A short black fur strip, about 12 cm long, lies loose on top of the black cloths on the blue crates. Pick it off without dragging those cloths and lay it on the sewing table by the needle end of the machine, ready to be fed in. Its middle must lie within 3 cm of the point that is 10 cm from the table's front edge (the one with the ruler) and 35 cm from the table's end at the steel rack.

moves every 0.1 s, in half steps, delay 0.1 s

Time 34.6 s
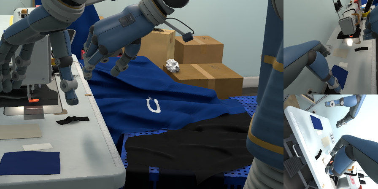C518 R475595583467582547417498444040t526529698i527620700m511570619r481565606e561501668 L444587515500600500586500449153t526517696i537333698m507332700r478331694e534433486

hold
hold
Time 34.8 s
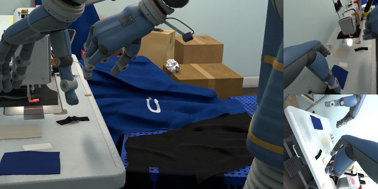C518 R475595583467582547417498444040t526529698i527620700m511570619r481565606e561501668 L444587515500600500586500449153t526517696i537333698m507332700r478331694e534433486

hold
hold
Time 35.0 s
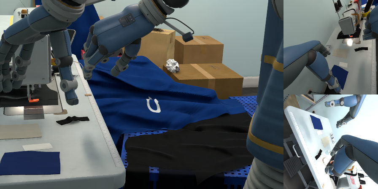C518 R475595583467582547417498444040t526529698i527620700m511570619r481565606e561501668 L444587515500600500586500449153t526517696i537333698m507332700r478331694e534433486

hold
